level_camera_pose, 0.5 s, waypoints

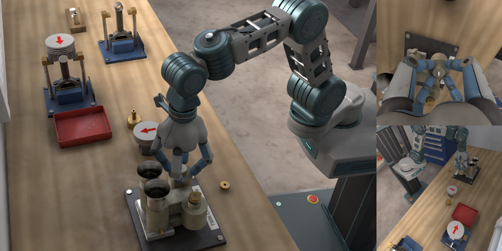R 5 759 729, 0 100 0, 98 0 -18, 39, tips 0 -29 157, 29 0 157, 0 29 157, -30 0 157. Camera 875, 2 65 76, 100 -3 0
R501690432500600500598500482039t500500500i500500500m500500500r500500500

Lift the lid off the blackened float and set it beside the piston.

R501690432500600500598500482024t500509500i493500500m500493500r507500500
